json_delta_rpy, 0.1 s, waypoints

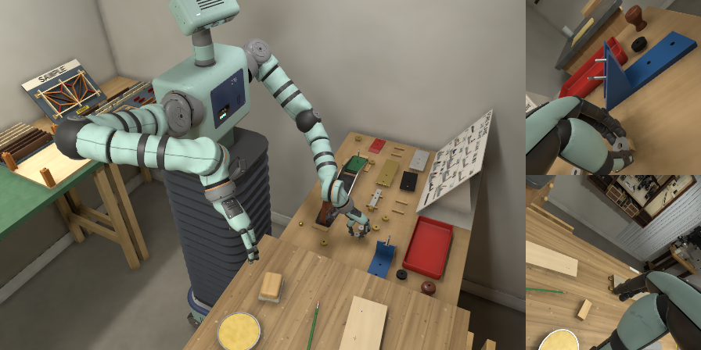R 397 -467 419, 0 1 -100, 87 -50 0, 81, tips 13 -10 103, 18 89 104, 3 90 105. L 532 28 24, 0 0 -100, -96 -27 0, 15, tips 13 -25 104, 20 -51 105, 6 -53 106. Base. Camera 742 -937 1081, -40 66 -63, 87 48 -5

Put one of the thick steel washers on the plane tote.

{"right": {"position": {"x": 0.0, "y": 0.2, "z": 0.3}}, "left": {"position": {"x": -60.3, "y": 25.1, "z": 77.2}, "rotation": {"roll": 0.0, "pitch": 0.2, "yaw": -7.0}, "grip": 0.01, "thumb": {"thumb_x": 1.0, "thumb_y": -10.5, "thumb_z": -3.0}, "index": {"index_x": -1.1, "index_y": 3.6, "index_z": -0.8}, "middle": {"middle_x": -1.0, "middle_y": 7.0, "middle_z": -3.0}}, "base": {"forward": 0.0, "left": -1.0, "turn_left": 0.0}}
